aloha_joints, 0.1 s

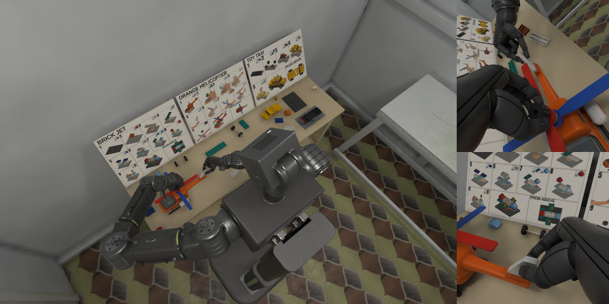R joints 5 25 -44 109 13 -43 64, 418 13 113, 0 64 -77, 100 1 0, 0, tips 14 29 104, 14 46 105, 6 38 53, -9 36 47, -18 35 43. L joints 59 59 -88 107 92 -44 -50, 416 174 149, 3 4 -100, -6 100 4, 17, tips 14 -22 104, 21 -52 105, 4 -53 105, -8 -33 50, -18 -33 45. Torso joints 869. Base. Camera -81 292 1404, 35 -30 -89, -61 -79 2
[1.026, 1.034, -1.543, 1.870, 1.609, -0.761, -0.874, 0.22, 0.014, -0.022, 0.104, 0.021, -0.052, 0.105, 0.004, -0.053, 0.105, -0.008, -0.033, 0.050, -0.018, -0.033, 0.045, 0.087, 0.429, -0.774, 1.902, 0.227, -0.742, 1.121, 0.00, 0.014, 0.029, 0.104, 0.014, 0.046, 0.105, 0.006, 0.038, 0.053, -0.009, 0.036, 0.047, -0.018, 0.035, 0.043, 0.869, 0.000, 0.000, 0.000]

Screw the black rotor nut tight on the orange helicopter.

[1.072, 0.895, -1.520, 1.672, 1.860, -1.119, -1.497, 0.03, 0.014, -0.031, 0.101, 0.020, -0.046, 0.103, 0.004, -0.048, 0.103, -0.008, -0.033, 0.049, -0.017, -0.033, 0.045, 0.088, 0.433, -0.773, 1.905, 0.231, -0.744, 1.120, 0.00, 0.014, 0.041, 0.100, 0.016, 0.036, 0.101, 0.006, 0.038, 0.052, -0.009, 0.036, 0.047, -0.018, 0.035, 0.042, 0.869, 0.000, 0.000, 0.000]
